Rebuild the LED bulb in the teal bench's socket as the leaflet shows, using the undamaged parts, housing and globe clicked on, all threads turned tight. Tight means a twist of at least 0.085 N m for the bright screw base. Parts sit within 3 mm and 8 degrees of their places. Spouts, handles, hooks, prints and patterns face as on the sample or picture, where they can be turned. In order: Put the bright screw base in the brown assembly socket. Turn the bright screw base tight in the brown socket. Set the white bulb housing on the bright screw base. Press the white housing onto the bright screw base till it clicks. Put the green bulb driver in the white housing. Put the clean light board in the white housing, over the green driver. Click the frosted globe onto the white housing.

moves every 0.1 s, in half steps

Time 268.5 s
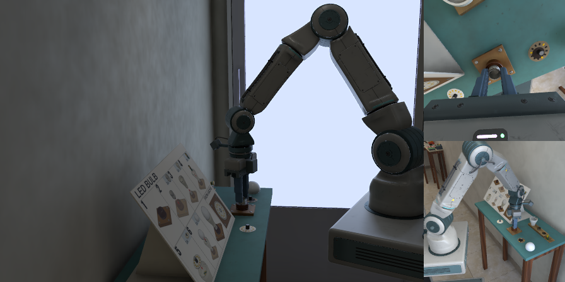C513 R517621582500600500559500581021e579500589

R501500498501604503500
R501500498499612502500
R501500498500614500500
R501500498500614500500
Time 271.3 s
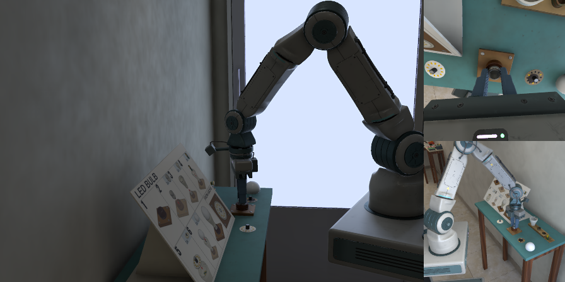C513 R517621582500600501497499600029e567500544

hold
hold
R500502500500494500500
R500500500500472500500
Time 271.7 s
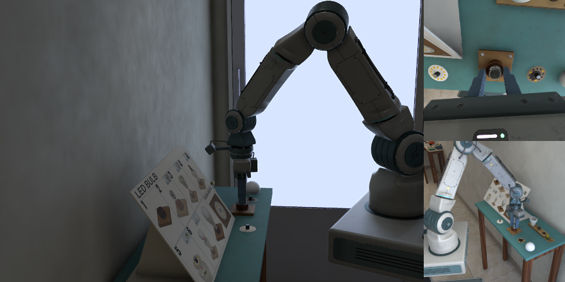C513 R517621582500600500500500600031e567500544

R500500500500446500500
R500500500500422500500
R502500501500406500500
R502500501498398499500
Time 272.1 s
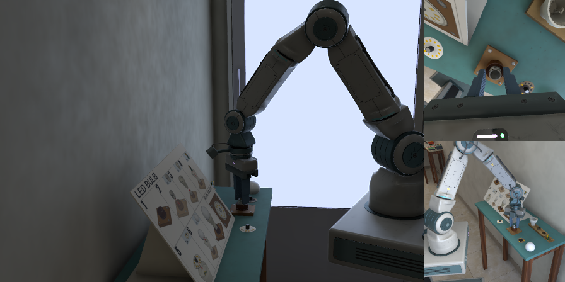C513 R517621582500600501450500587031e568499549

R500498500497396501500
R500498500499396502500
R500500500500396500500
R500500500500398500500
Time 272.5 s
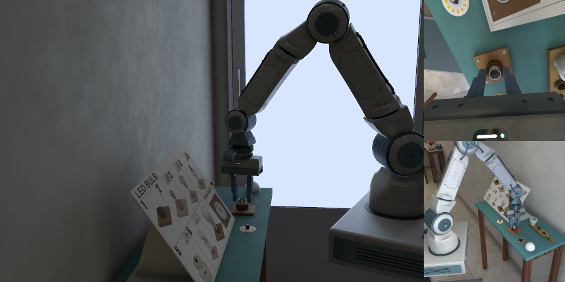C513 R517621582500600500404500528031e570497555

R499500502500398500500
R502500501500396500500
R500500500498396499500
R500500500498398499500
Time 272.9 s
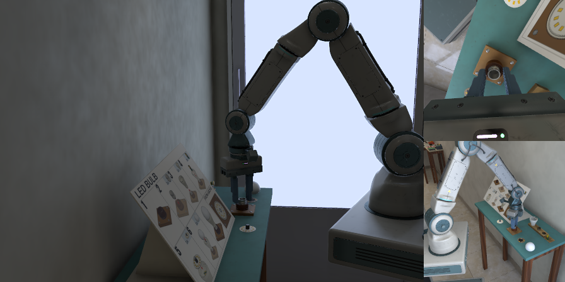C513 R517621582500600500411500454031e572496561

R500500500500398500500
R500500500500396500500
R500500500498396499500
R500500500498398499500
